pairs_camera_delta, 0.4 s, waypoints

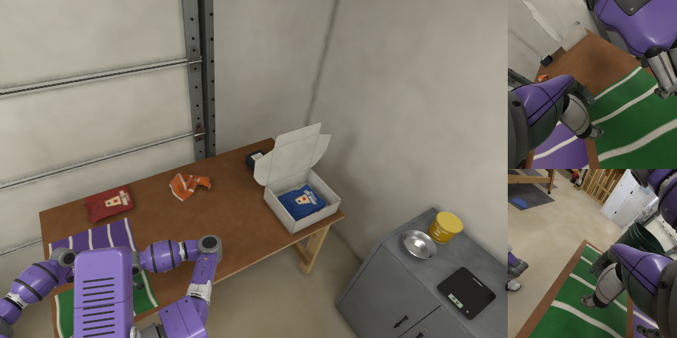R -549 535 1214, -7 71 70, -86 32 -41, 49, tips 15 15 124, 21 79 126, 4 79 126, -13 79 121. L -627 445 1296, -7 71 70, -86 31 -41, 49, tips 15 -15 124, 21 -79 125, 4 -78 126, -13 -80 122. Base. Camera 1390, 8 -71 -70

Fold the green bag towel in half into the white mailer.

R: position x=-49 y=+58 z=+19 rotation rx=+0.1 ry=-0.2 rz=+0.3 grip=+1 thumb thumb_x=+0 thumb_y=-1 thumb_z=+0 index index_x=+0 index_y=+1 index_z=+0 middle middle_x=+0 middle_y=+0 middle_z=+0 ring ring_x=+0 ring_y=+1 ring_z=+0 | L: position x=-51 y=+56 z=+22 rotation rx=-0.1 ry=-0.2 rz=+0.2 grip=+1 thumb thumb_x=+0 thumb_y=+0 thumb_z=+0 index index_x=+0 index_y=+0 index_z=+0 middle middle_x=+0 middle_y=+0 middle_z=+0 ring ring_x=+0 ring_y=-1 ring_z=+0 | base forward=+0 left=+0 turn_left=+0.0
